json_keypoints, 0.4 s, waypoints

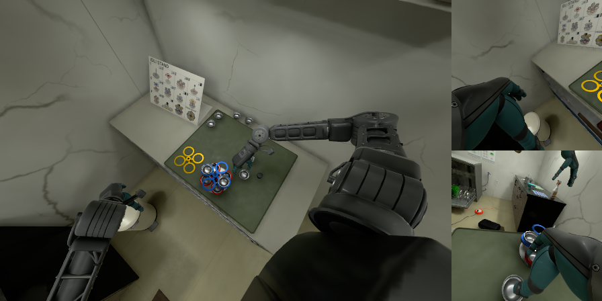R 301 -295 948, -22 12 -97, 42 91 2, 42, tips 15 8 124, 15 86 126, 6 43 74, -10 40 66. L 526 102 1107, 0 0 -100, -100 0 0, 96, tips 15 12 123, 21 -106 124, 4 -106 125, -13 -107 122. Base. Camera 201 -48 1674, 29 -35 -89, -76 -65 0
{"right": {"points": [328.0, -309.8, 1064.0, 288.1, -323.5, 947.4, 314.2, -267.1, 948.4], "thumb": [15.1, 7.6, 124.4], "index": [15.1, 86.2, 125.6], "middle": [6.5, 43.5, 73.9], "ring": [-10.3, 40.2, 65.5]}, "left": {"points": [526.5, 102.0, 1226.7, 468.4, 102.0, 1106.7, 584.4, 102.0, 1106.6], "thumb": [15.0, 12.0, 123.1], "index": [21.1, -105.6, 124.2], "middle": [4.0, -106.2, 125.3], "ring": [-12.6, -106.9, 121.5]}, "base": [0.0, 0.0, 0.000]}

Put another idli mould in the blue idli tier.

{"right": {"points": [328.8, -332.3, 1014.2, 277.9, -338.2, 901.3, 309.3, -285.0, 901.3], "index": [14.9, 86.2, 125.6], "middle": [6.5, 43.3, 73.2], "ring": [-10.3, 40.4, 65.2]}, "left": {"points": [526.6, 102.3, 1226.8, 468.6, 102.2, 1106.8, 584.6, 102.3, 1106.8]}, "base": [-0.2, 0.0, 0.000]}
